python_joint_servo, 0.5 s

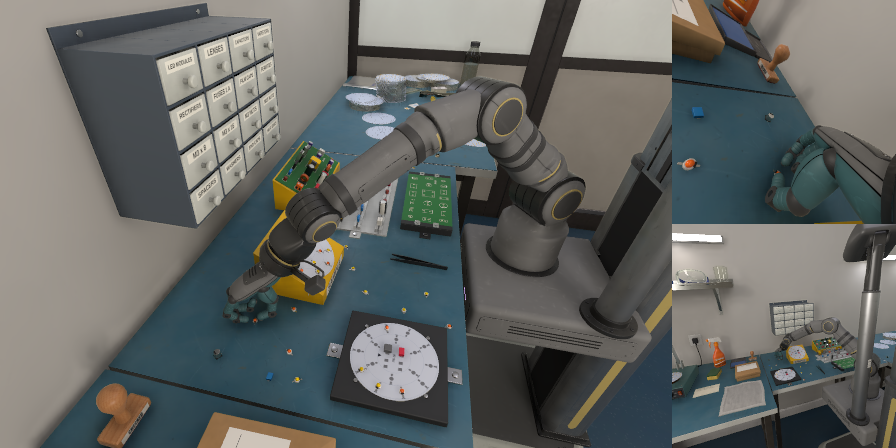R joints -31 40 7 78 -23 27 27, 544 337 3, 0 0 -100, 91 42 0, 5, tips 14 26 91, 15 52 92, 6 36 62. Torso joints 367. Base. Camera 325 704 488, 18 -80 -58, -97 -22 1
arm.servo_j([-0.542, 0.696, 0.114, 1.370, -0.398, 0.467, 0.474])
arm.gripper.move(0.005)
arm.move_thumb(0.014, 0.026, 0.091)
arm.move_index(0.015, 0.052, 0.092)
arm.move_middle(0.006, 0.036, 0.062)
torso.move(0.367)
base.move(0.000, 0.000, 0.000)

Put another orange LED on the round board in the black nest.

arm.servo_j([-0.547, 0.704, 0.108, 1.371, -0.401, 0.458, 0.480])
arm.gripper.move(0.000)
arm.move_thumb(0.015, 0.031, 0.090)
arm.move_index(0.016, 0.043, 0.091)
arm.move_middle(0.006, 0.036, 0.063)
